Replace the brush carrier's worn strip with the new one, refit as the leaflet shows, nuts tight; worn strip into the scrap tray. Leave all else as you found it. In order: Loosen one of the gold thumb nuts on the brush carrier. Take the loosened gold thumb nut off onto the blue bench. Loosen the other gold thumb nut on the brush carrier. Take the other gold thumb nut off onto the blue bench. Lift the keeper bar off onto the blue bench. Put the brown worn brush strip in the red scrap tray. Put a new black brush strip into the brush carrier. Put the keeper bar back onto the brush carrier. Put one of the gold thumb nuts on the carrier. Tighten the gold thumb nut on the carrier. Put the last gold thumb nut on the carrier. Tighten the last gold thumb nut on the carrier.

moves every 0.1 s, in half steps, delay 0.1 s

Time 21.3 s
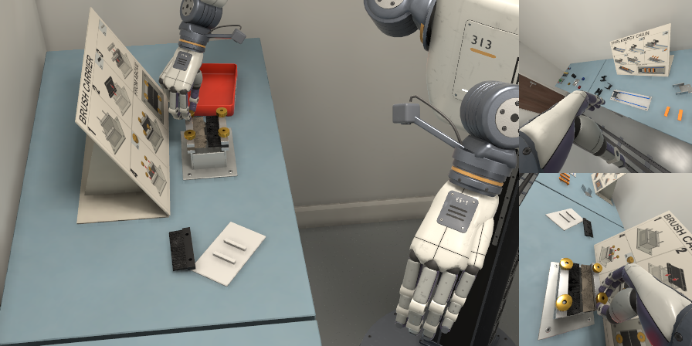C541 R456757595499600500466500406017t515530624i524562625m506562625r490541557l479541552e509643623 L549675401500600500551500586096t515512623i521394624m504394625r487393622l472396602e638661418

R501498498501386498500e448540466
R501498498501386498500
R501500498500388500500
R501500498500386500500
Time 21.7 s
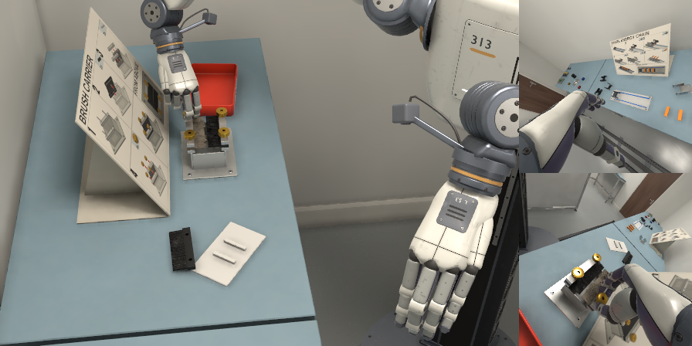C541 R456757595500600500545500411017t515529624i524562625m505562625r490542556l478541551e498651615 L548675401500600500551500586096t515512623i521394624m504394625r487393622l472396602e638661418

R501498498501386498500
R501500498501386498500
R501500498500386500500
R501498498500386500500e492510491
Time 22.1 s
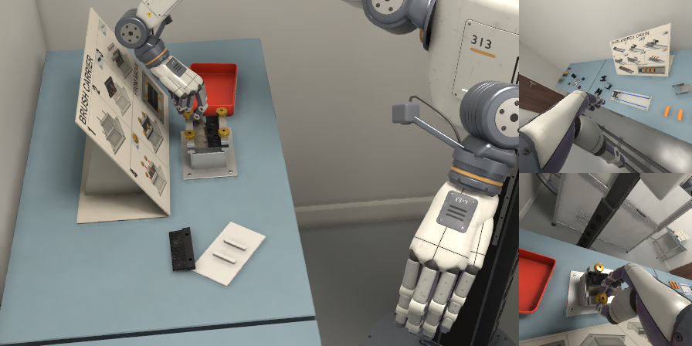C541 R456757595500600500593500462017t515529624i524562625m505562625r490542556l478541551e491657609 L549675401500600500551500586096t515512623i521394624m504394625r487393622l472396602e638661418

R501498498500388500500
R501498498502386501500
R501498498502386501500
R501498498500386500500e512482511
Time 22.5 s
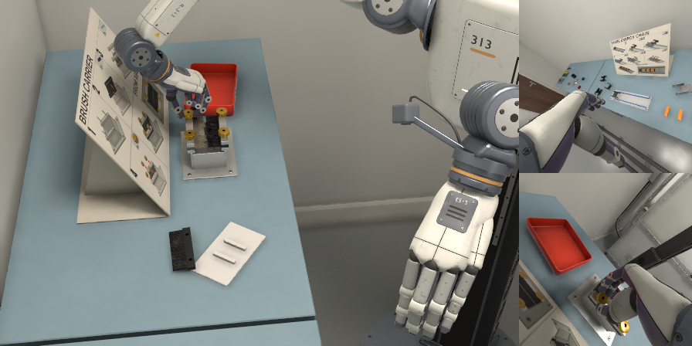C541 R456757595500600500586500550017t515529624i524562625m505561625r490542556l478541551e490657608 L549675401500600500551500586096t515512623i521394624m504394625r487393622l472396602e638661418

R501498498500386500500t499514496m501494498r500501499
R501498498500384500500
R501498498499390502500t499511497i499496499m500496498r500501500
R501498498499418502500t500504499i500499500m499498499r500500501
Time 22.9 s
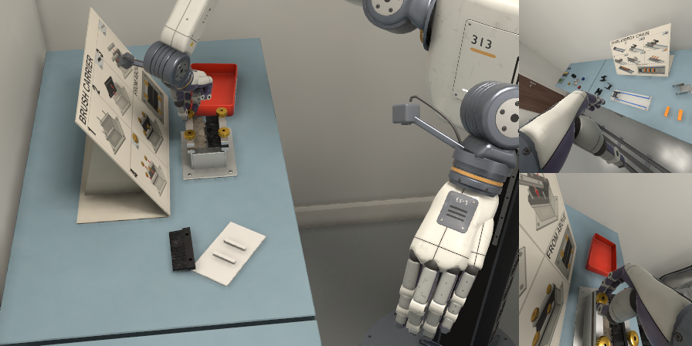C541 R456757595501600500521500598017t514529624i524562625m506562625r490543556l478541551e493652610 L549675401500600500551500586096t515512623i521394624m504394625r487393622l472396602e638661418

R504500498500450500500t501499500i500501500m499501500r500499500
R503500500500488500500t501497500i500503500m500503500
R501500498499524502500t500495500i500505500m500505500
R498500499499566502500t499495500i500506500m500506500r500499504l500500503
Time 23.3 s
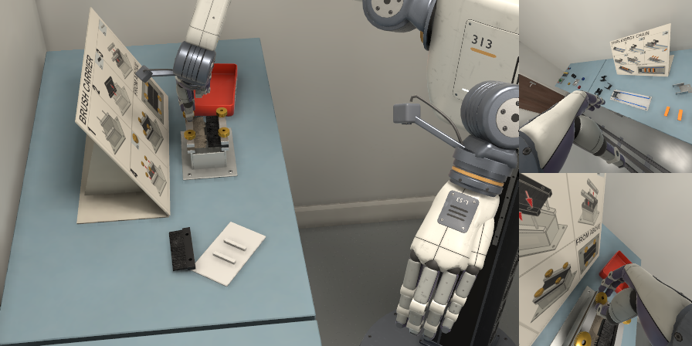C541 R457757595500600501482499598021t516527624i524564625m506563625r490542556l478541551e495647611 L549675401500600500551500586096t515512623i521394624m504394625r487393622l472396602e638661418

R498500499498596499500t499497500l500499503
R500502497498610499500t500499500r500499508l501498506e482544491
R500502497500614500500m501501500l500499503
R502502501500612500500l500500503
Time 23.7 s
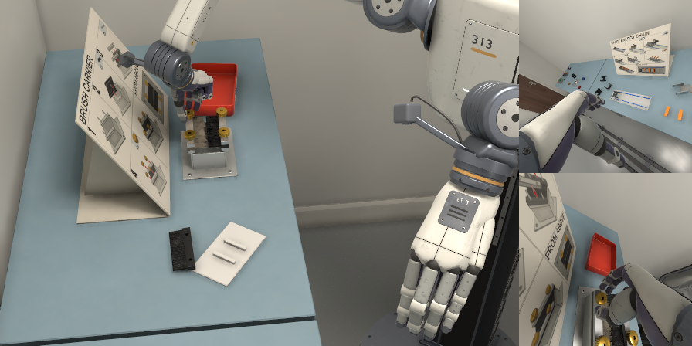C541 R456757595500600500542500591031t515523624i524569625m506569625r490541561l478540554e492653609 L549675401500600500551500586096t515512623i521394624m504394625r487393622l472396602e638661418

R502500501500614500500r500500502l500500502
R500500500498612499500r500500502
R500498500498612499500
R500500500500614500500l500500501e509500512
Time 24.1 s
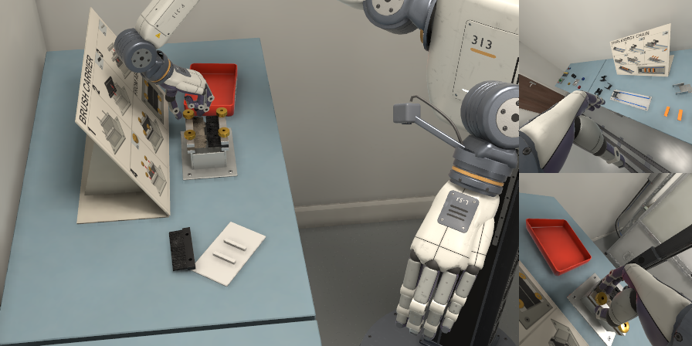C541 R457757595500600500595500532031t515523624i524570625m507569625r490540565l478540558e490658608 L549675401500600500551500586096t515512623i521394624m504394625r487393622l472396602e638661418

R500500500500612500500
R500500500499612502500
R500498503499614502500
R502500501499614502500
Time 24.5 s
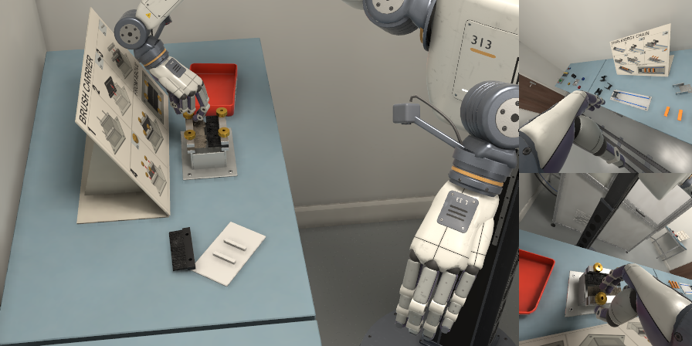C541 R456757594500600500588500453031t515523624i524570625m507569625r490540566l478540559e492656611 L549675401500600500551500586096t515512623i521394624m504394625r487393622l472396602e638661418

R502500501499614502500l501499501e541464535
R502500501499612502500
R502500501499612502500
R503500502500614500500
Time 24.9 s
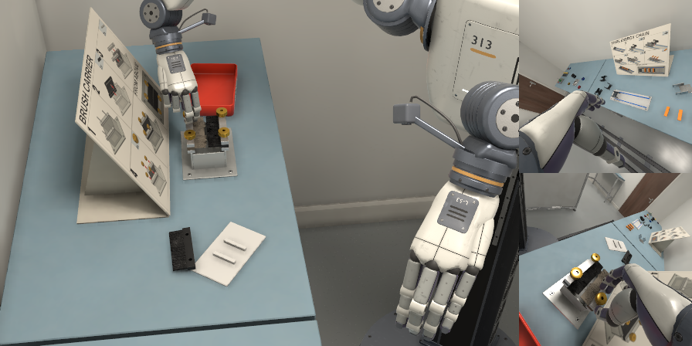C541 R456757594500600500526500403031t515523624i524570625m507569625r490540566l479539560e500649617 L549675401500600500551500586096t515512623i521394624m504394625r487393622l472396602e638662418

R504500501500614500500
R504498501499612502500
R503500500500614503500
R503500500502612501500
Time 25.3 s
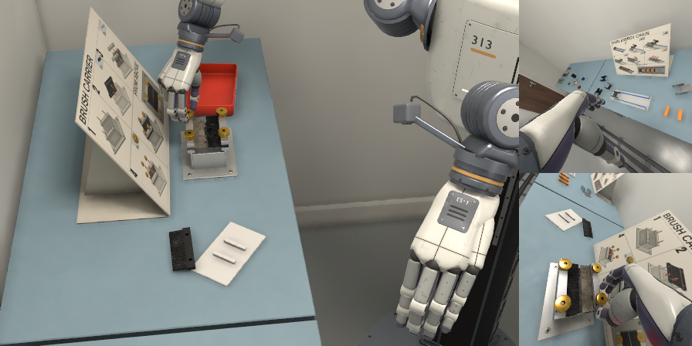C541 R456757595500600500447500415031t515523624i524570625m507569625r490540566l479539560e511642624 L549675401500600500551500586096t515512623i521394624m504394625r487393622l472396602e638662418

R506500499501608498500t500505500i500496500m500495500e587556564
R506500499501608498500e584586562
R503500500502604501500t500505500i500496500m500495500e555600543
R501500498502584501500t500504500i500496500m500495500
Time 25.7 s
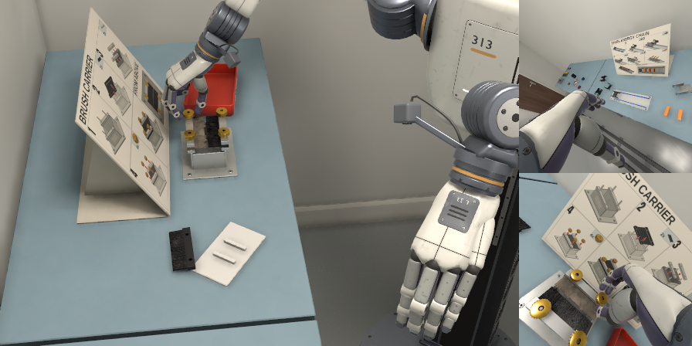C541 R456757595501600499402501479025t515527624i524567625m507566625r490540566l479539560e528652636 L549675401500600500551500586096t515512623i521394624m504394625r487393622l472396602e638662418

R500498497502558501500t500504500i500496500m500496500
R500500497503530500500t500499500i500496500m499500500
Rt501505499i499499500m500498499r500500499l500500499
Rt502510497i499497499m500495498r500500497l500500498
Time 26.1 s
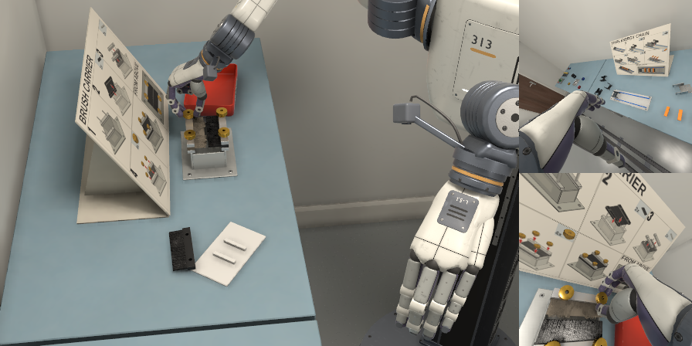C541 R456757595500600500403500525020t514528625i524563625m507564626r490540566l479539560e530663639 L549675401500600500551500586096t515512623i521394624m504394625r487393622l472396602e638661418

Rt502512497m500494498l501500497
Rt502510498r500500497
R500500500500488500500t502510498i499495499m499493498r500500497l501501497
R500500500499470502500r500500497
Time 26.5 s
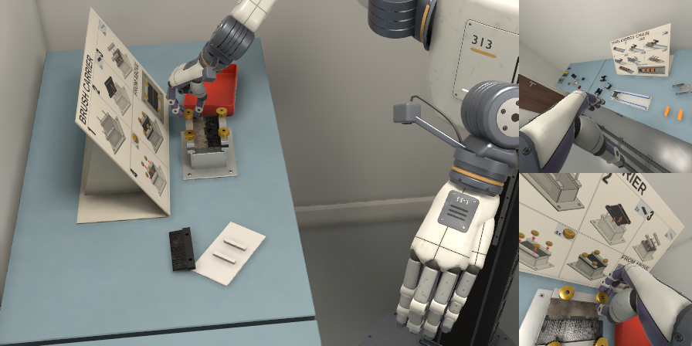C541 R457757595500600500403500525019t515530624i524563625m507563626r490540564l479539557e530663639 L549675401500600500551500586096t515512623i521394624m504394625r487393622l472396602e638661418

R500500500499440502500r500500497l500500498
R501500498500412500500t501511497r500500497l500500498
R501498498500398500500t500512496i499495498l500500498
R498500499500394500500t499513496i499494498m500493497r500501497l500501498
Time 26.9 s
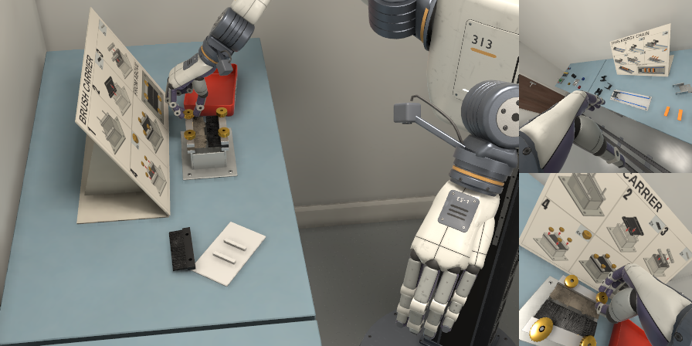C541 R457757595500600500401500485017t517530625i524563626m506562626r490540560l479539554e529654637 L549675401500600500551500586096t515512623i521394624m504394625r487393622l472396602e638661418

R497500498499390502500t499514496i499493498l500501498
R500498497498386499500e417476441
R501498498498386499500t498514496i499494498r500501499l500501499
R501500498498386499500
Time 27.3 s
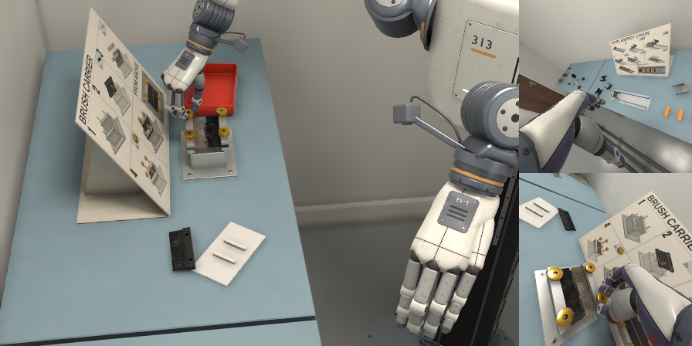C541 R456757595499600501441500420017t517530624i524562625m506561625r490541557l479540552e513642625 L549675401500600500551500586096t515512623i521394624m504394625r487393622l472396602e638661418

R501500498498386499500
R501498498501388498500r499501499l500501499
R502498497501388498500
R501500498501386498500
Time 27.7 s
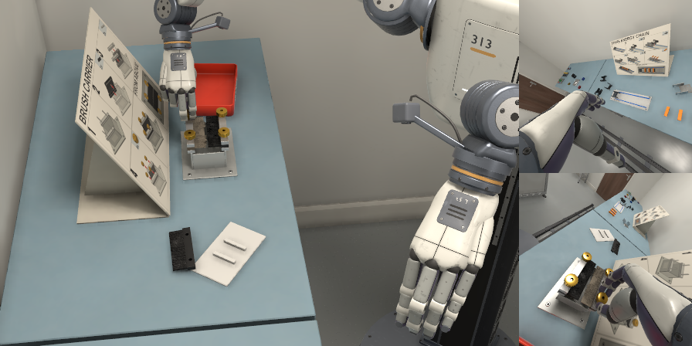C541 R456757595499600500518500402017t515530624i523562625m506562625r490542557l478541551e500647617 L549675401500600500551500586096t515512623i521394624m504394625r487393622l472396602e638661418

R501500498500386500500
R501498498500388500500
R502498497501388498500
R502500497501386498500
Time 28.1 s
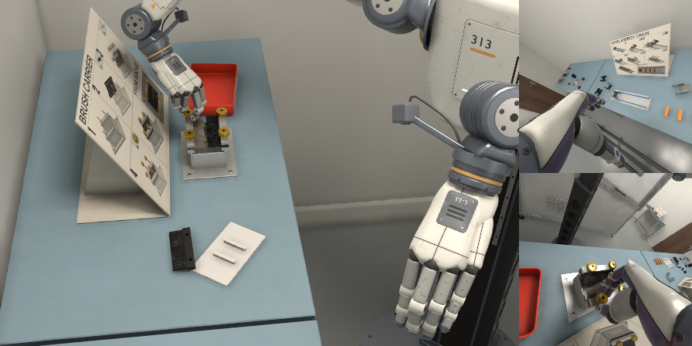C541 R456757595499600500584500446017t515530624i523562625m506562625r490542556l478542551e492654610 L549675401500600500551500586096t515512623i521394624m504394625r487393622l472396602e638661418

R501498498501386498500e493514492
R501498498500386500500
R501498498500384500500
R503498500502386501500t498515496i500495499r500501500
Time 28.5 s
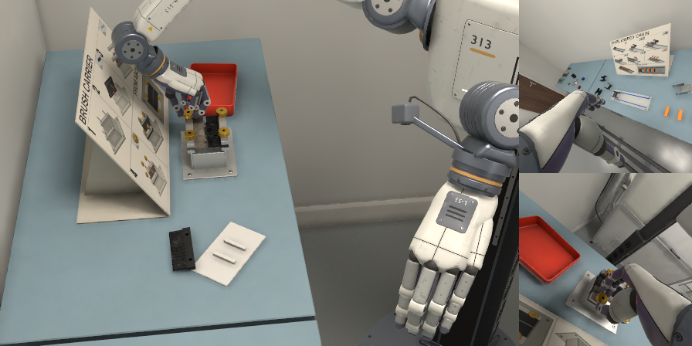C541 R456757595500600500597500525017t515530624i523562625m506561625r490542556l478542551e490658608 L548675401500600500551500586096t515512623i521394624m504394625r487393622l472396602e638661418

R501498498502386501500
R501498498500386500500
R501498498499388502500e519466514
R503498500499388502500t499514496
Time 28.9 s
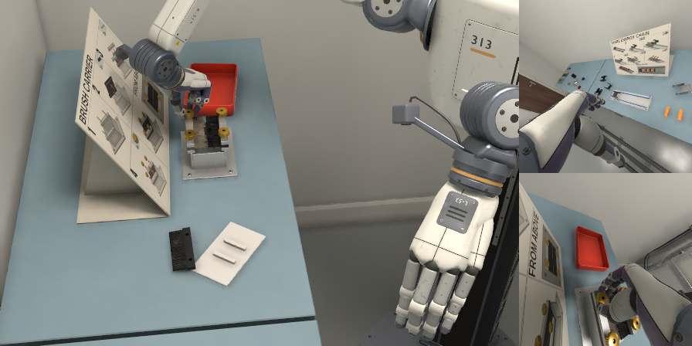C541 R456757595501600500548499588017t515530624i524562625m506562625r490543556l478542551e491653608 L549675401500600500551500586096t515512623i521394624m504394625r487393622l472396602e638661418

R503498500499404502500t499507498i499498499m500497499
R503500500500434500500t501500500i500501500m500501500
R501500498500474500500t500498500i500503500m500503500
R501500498500510500500t500496500i500504500m500505500
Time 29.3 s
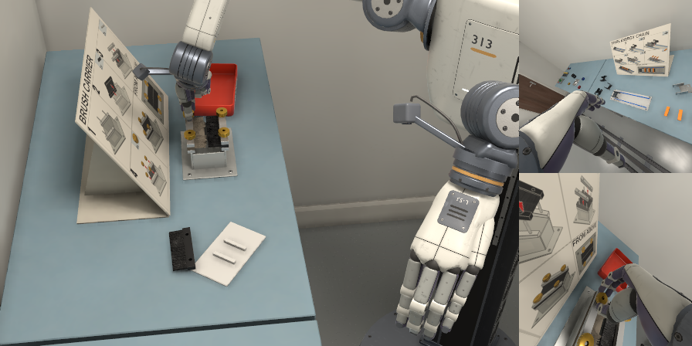C541 R456757595500600500488500599018t515529625i524562625m506562625r490543556l478542551e495646610 L549675401500600500551500586096t515512623i521394624m504394625r487393622l472396602e638661418

R501500498499552502500t499494500i500507500m500507500r500499502l500499502
R500500500499586502500i500505500r500497504l500499503
R498502499498606499500t500498500r500498507l501498506
R498502499498614499500m501501500r500500504l501499503
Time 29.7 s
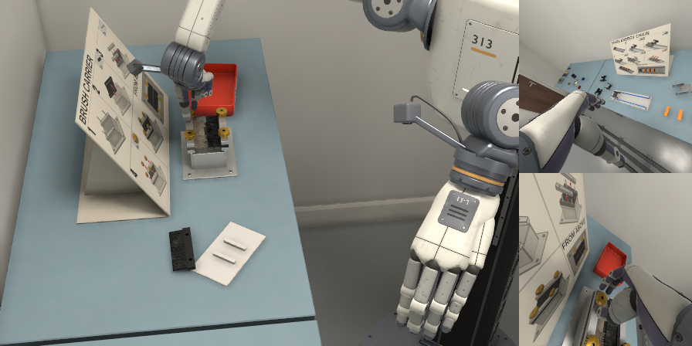C541 R457757595499600500505500600029t515525625i524568625m506568625r490542557l478541551e493649609 L549675401500600500551500586096t515512623i521394624m504394625r487393622l472396602e638661418

R500500497500614500500r500500503
R501500498500612500500r500500502l500500502e492526497
R502500501500612500500
R500500500498614499500r500500502
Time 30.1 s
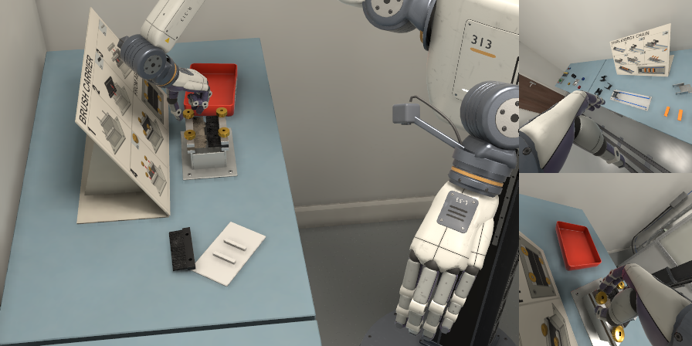C541 R457757595500600501582500557031t515524625i524570625m506570626r490541563l478540556e490656608 L549675401500600500551500586096t515512623i521394624m504394625r487393622l472396602e638661417

R500500500498612499500r500500502l500500502
R500500500499612502500
R500500503499610502500e517486520
R500498503499612502500l501499501
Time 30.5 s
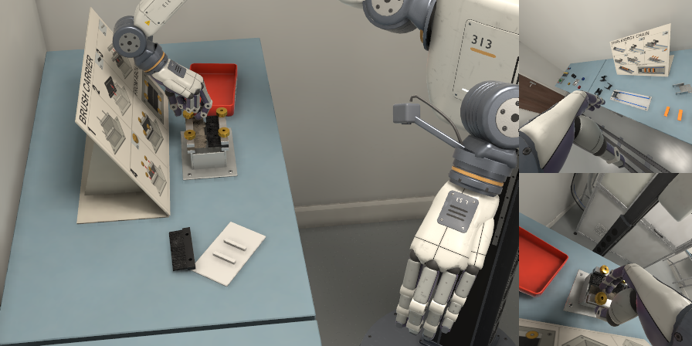C541 R457757594501600500599499489031t515524625i524570625m507570626r490541565l478540558e490657608 L549675401500600500551500586096t515512623i521394624m504394625r487393622l472396602e638661417

R502500501499614502500
R500500503500614500500
R502500501500614500500
R502500501499612502500e552460538
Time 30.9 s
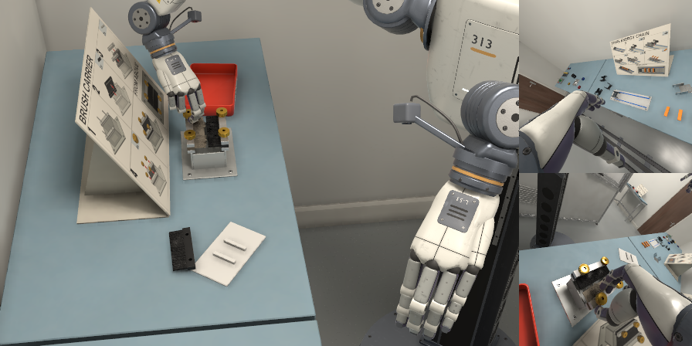C541 R456757595500600500551500414031t515524625i524570625m507570626r490541566l479539559e496651613 L549675401500600500551500586096t515512623i521394624m504394625r487393622l472396602e638661417

R503500502499612502500
R504498501499612502500
R504498501500612500500
R503500500502612501500
